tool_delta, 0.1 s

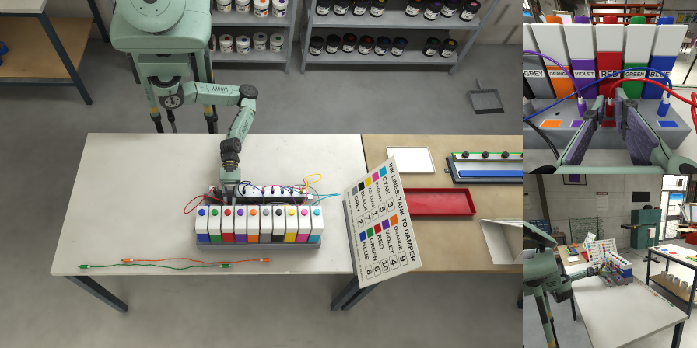R -88 1342 648, 1 23 -97, -100 0 -1, 15. Base. Camera 1434, 2 86 51, 100 -3 0

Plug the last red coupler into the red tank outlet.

R500500500500500500508 B500500500
